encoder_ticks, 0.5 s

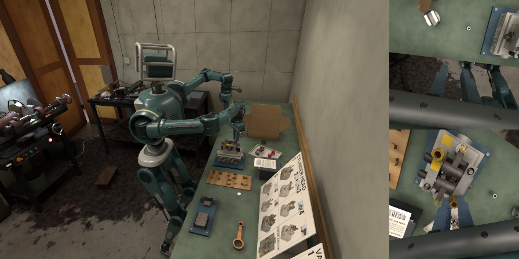R joints 95 -4 -99 73 98 -83 -143, 447 99 150, 0 1 -100, -64 77 0, 13. L joints 108 69 -91 123 104 -99 -131, 357 280 252, 1 0 -100, -12 -99 0, 24. Torso joints 451. Base. Camera 551 -1034 882, -26 82 -51, 96 27 -6
3133,2000,927,2876,3162,1106,417,13,3276,2835,1013,3451,3231,917,553,24,451,0,0,2048

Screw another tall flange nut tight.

3159,1993,890,2874,3200,1132,1184,0,3276,2835,1013,3451,3231,916,552,24,450,0,0,2048
